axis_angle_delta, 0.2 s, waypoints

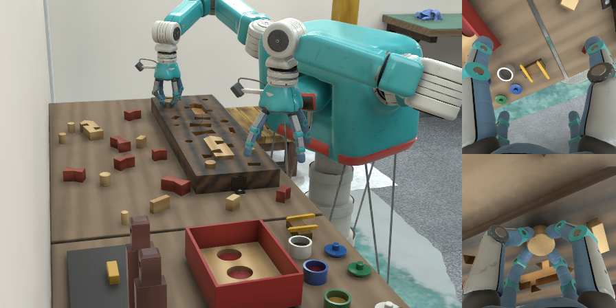R 290 -458 65, -2 -1 -100, -100 -9 2, 26, tips 0 -17 122, 20 0 122, 0 22 122, -19 0 122. L 418 283 183, 0 0 -100, 0 -100 0, 126, tips 0 73 123, 73 0 123, 0 -73 123, -73 0 123. Base. Camera 1116 1192 599, -51 -78 -36, -85 53 3

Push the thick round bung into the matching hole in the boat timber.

right position: 0.0 0.0 -0.6; rotation: 0.47 0.87 -0.11 0.2; gripper: 1.2; thumb: 0.0 2.9 -2.1; index: -4.0 0.2 -3.2; middle: 0.1 -4.3 -3.8; ring: 3.9 0.2 -3.2
left position: 0.1 -0.1 -0.1; rotation: 0.93 0.34 -0.10 0.3
base: 0.1 0.0 0.0
